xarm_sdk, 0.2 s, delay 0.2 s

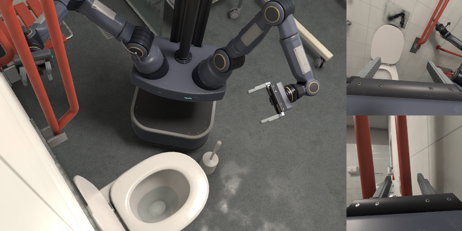R 524 -418 1112, 81 46 37, 49 -87 3, 61. L 356 304 907, 53 -84 -7, -80 -53 28, 110. Camera 1045 0 2041, -46 0 -89, -16 98 9
right.set_servo_cartesian([524.3, -417.8, 1111.9, 5.0, -68.3, -155.4])
right.set_gripper_position(473)
left.set_servo_cartesian([356.4, 303.6, 907.0, 104.4, -73.5, 18.3])
left.set_gripper_position(850)

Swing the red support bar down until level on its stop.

right.set_servo_cartesian([558.1, -402.7, 1118.6, 4.8, -68.4, -155.4])
left.set_servo_cartesian([356.5, 303.7, 906.9, 104.3, -73.5, 18.4])
